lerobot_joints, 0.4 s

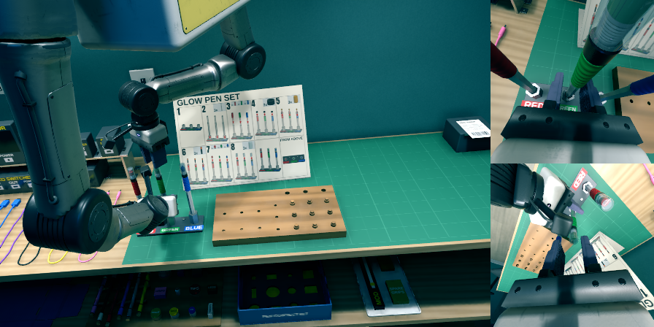R joints -2 26 -60 119 11 -95 -5, 196 -84 236, 0 0 -100, 93 -37 0, 30. L joints 4 13 -79 66 48 8 -36, 200 -82 89, 32 -81 -50, -93 -37 0, 30. Torso joints 703. Base. Camera -375 597 770, 35 -75 -56, -93 -36 -9
{"right_j1.pos": -2.0, "right_j2.pos": 25.8, "right_j3.pos": -59.7, "right_j4.pos": 118.6, "right_j5.pos": 10.8, "right_j6.pos": -95.0, "right_j7.pos": -4.9, "right_grip.pos": 32, "left_j1.pos": 4.1, "left_j2.pos": 13.5, "left_j3.pos": -78.6, "left_j4.pos": 66.3, "left_j5.pos": 47.6, "left_j6.pos": 7.6, "left_j7.pos": -36.5, "left_grip.pos": 32, "t1.pos": 703.3, "forward.pos": 0.0, "left.pos": 0.0, "turn_left.pos": 0.0}

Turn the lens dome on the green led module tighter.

{"right_j1.pos": 1.1, "right_j2.pos": 26.6, "right_j3.pos": -63.4, "right_j4.pos": 114.7, "right_j5.pos": 12.4, "right_j6.pos": -91.1, "right_j7.pos": -13.6, "right_grip.pos": 32, "left_j1.pos": 4.2, "left_j2.pos": 13.5, "left_j3.pos": -78.7, "left_j4.pos": 66.3, "left_j5.pos": 47.6, "left_j6.pos": 7.6, "left_j7.pos": -36.5, "left_grip.pos": 32, "t1.pos": 703.3, "forward.pos": 0.0, "left.pos": 0.0, "turn_left.pos": 0.0}
